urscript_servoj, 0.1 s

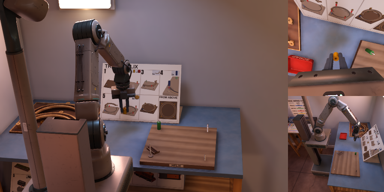R joints -14 31 -19 110 15 41 -31, 539 -6 129, 0 0 -100, 30 -95 0, 17. Torso joints 592. Base. Camera -1141 -486 1039, 88 20 -44, 20 -98 -5
servoj([-0.2509, 0.5424, -0.3332, 1.9131, 0.2579, 0.7237, -0.5404])
rq_move(217)
set_torso([0.592])
set_base([0.000, 0.000, 0.0000])

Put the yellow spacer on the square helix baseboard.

servoj([-0.1227, 0.5582, -0.3384, 1.8854, 0.2653, 0.7388, -0.6303])
rq_move(255)
set_base([0.000, 0.000, 0.0001])
